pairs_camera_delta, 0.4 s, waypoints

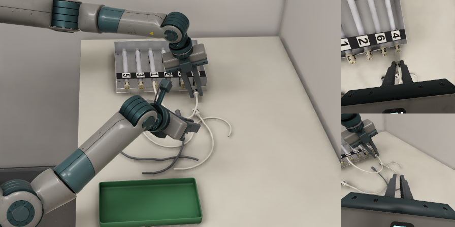R 59 33 1480, 52 12 84, 72 48 -51, 14. L 80 -68 1724, 26 69 67, 96 -23 -14, 18. Camera 1102, 5 -76 -65

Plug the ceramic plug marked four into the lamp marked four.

R: position x=+0 y=+0 z=+0 rotation rx=+0.0 ry=+0.0 rz=+0.0 | L: position x=+11 y=-8 z=+22 rotation rx=+1.8 ry=-6.7 rz=+1.1 grip=-18
